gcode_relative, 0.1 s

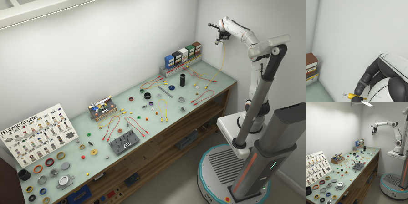R 768 -79 1167, 15 9 -99, 70 -71 4, 0, tips 25 53 155, 26 79 157, 10 64 89, -14 61 79, -31 60 72. Base. Camera -632 822 2110, 68 -14 -72, -26 -96 -7

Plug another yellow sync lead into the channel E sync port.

G91 G1 X12.5 Y0.1 Z-21.5 A-2.3 B-1.6 C-3.5 S0.0
